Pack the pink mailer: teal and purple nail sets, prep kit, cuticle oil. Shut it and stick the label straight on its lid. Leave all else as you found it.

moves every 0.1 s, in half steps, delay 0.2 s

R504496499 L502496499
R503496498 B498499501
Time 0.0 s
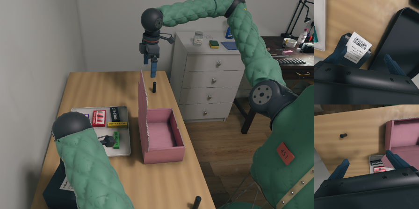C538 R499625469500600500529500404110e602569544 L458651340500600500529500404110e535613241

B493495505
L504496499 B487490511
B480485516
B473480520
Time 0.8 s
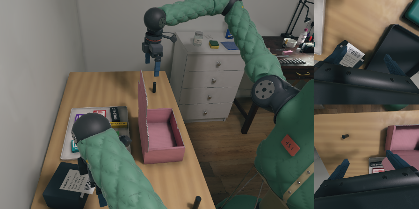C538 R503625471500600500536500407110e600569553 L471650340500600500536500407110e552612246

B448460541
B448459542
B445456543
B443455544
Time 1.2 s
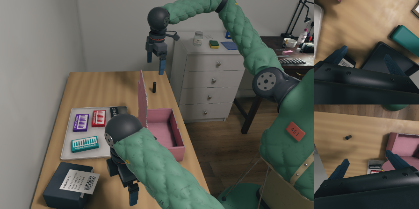C538 R506625475500600500546500411110e594569566 L490650341500600500546500411110e580613256

B443455545
B444456545
B445457544
B448459541
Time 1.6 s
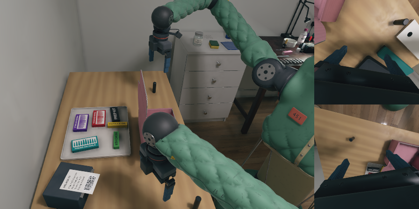C538 R510625480500600500557500418110e584569582 L511651345500600500558500418110e611613273

B451462538
B455465535
B460469531
B465473528
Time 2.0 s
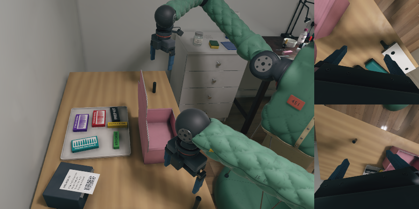C538 R513626485500600500567500426110e574569595 L531651351500600500567500426110e640613292

B471478523
B477482518
B484488512
B490493508
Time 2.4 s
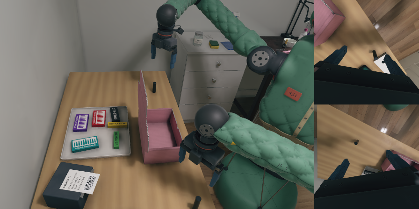C538 R515625488500600500572500431110e566569603 L542651356500600500573500431110e657613307

hold
hold
hold
hold
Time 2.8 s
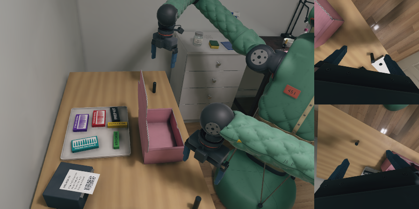C538 R515625489500600500574500432110e563569606 L545651357500600500574500433110e662613312

hold
R486500498500502500460 L504496502
R464506489500504500460
R437512482500506500460
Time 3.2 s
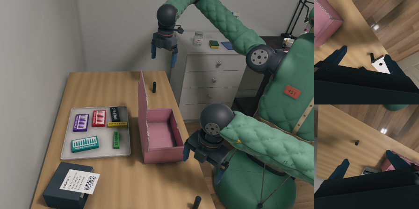C538 R515625489500600500574500432110e564569606 L545651358500600500574500433110e662613312

R419514478500508500475
R415516476500510500500e432542456
R416514478500510503500e432552456
R424512479500508503500e442540456
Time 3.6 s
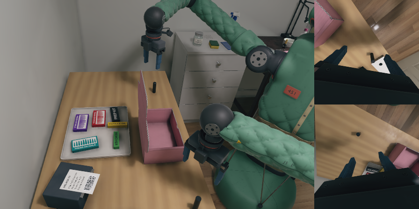C538 R500629485501600500570499429068e555573600 L545651357500600500574500433110e662613312

R432512479500508503500e454508452
R435512476501508502500
R437510472500508500500
R438512464498508501500
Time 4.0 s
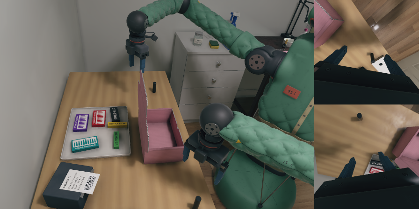C538 R483632480501600500565500424068e545580592 L545651357500600500574500433110e662613312

R441512457500508503500
R445512446500508503500
R447514432498510501500
R453516420498510501500
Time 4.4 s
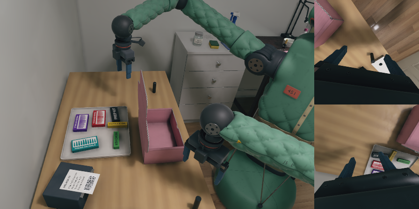C538 R469636472501600501560500420068e539571580 L545651357500600500574500433110e662613311

R459518408498510501500
R465518399498512501500 L503496500
R469516396500512503500
R472516396500510503500
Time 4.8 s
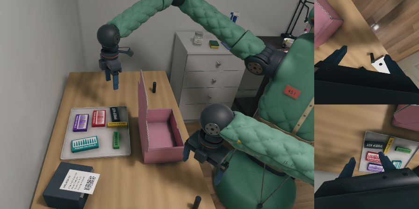C538 R458640454501600500554500416068e532562559 L545651357500600500574500433110e662613311

R473516393498510501500
R473516393498512501500
R470516393498512501500
R471518394498512501500
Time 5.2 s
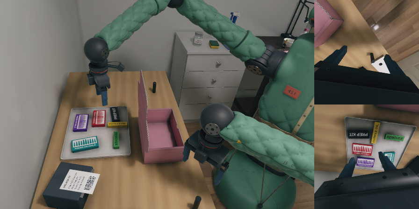C538 R452645432501600500547500412068e526558535 L545651357500600500574500433110e662612312

R472520396498510501500
R475530404500510503500
R481550427500512503500
R490558453498510501500
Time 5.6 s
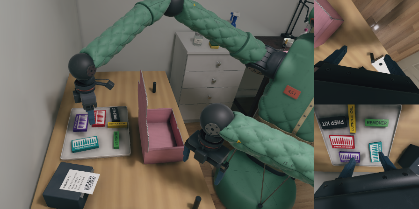C538 R445650409501600500540500408068e522560510 L545651357500600500574500433110e662612312

R496550478498508501500e489540441
R502528496
R504510502
hold
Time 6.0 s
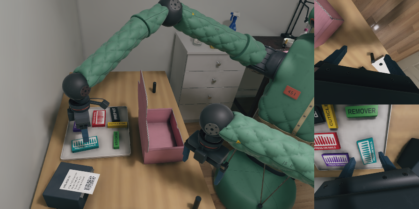C538 R442662401500600500533500406068e520566496 L545651357500600500574500433110e662612312

hold
hold
hold
R503494500
R504490502
